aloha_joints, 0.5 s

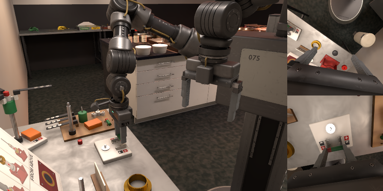R joints -48 137 22 119 -45 9 -5, 441 -400 56, 0 0 -100, -40 -92 0, 49. L joints 139 -12 -115 86 -55 50 -167, 451 -70 281, 0 0 -100, 0 100 0, 110. Torso joints 607. Base. Camera 927 131 522, -70 -60 -39, -65 76 0
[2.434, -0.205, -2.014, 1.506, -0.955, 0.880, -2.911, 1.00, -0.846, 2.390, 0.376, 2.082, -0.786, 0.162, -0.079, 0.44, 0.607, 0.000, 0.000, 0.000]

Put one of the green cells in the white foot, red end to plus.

[2.434, -0.206, -2.014, 1.506, -0.955, 0.881, -2.912, 1.00, -0.881, 2.390, 0.376, 2.072, -0.769, 0.138, -0.083, 0.35, 0.607, 0.000, 0.000, 0.000]
